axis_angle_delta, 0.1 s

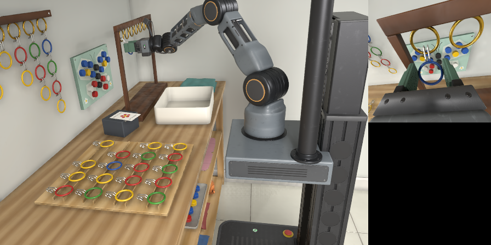R 653 -305 345, 100 5 -5, 5 -100 -1, 55. Base. Camera 96 1028 580, 22 -89 -40, -98 -21 -7

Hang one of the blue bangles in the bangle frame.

position: -0.3 0.0 -0.6; rotation: 0.16 0.92 -0.35 0.1; gripper: 6.7
base: 0.0 0.0 0.0
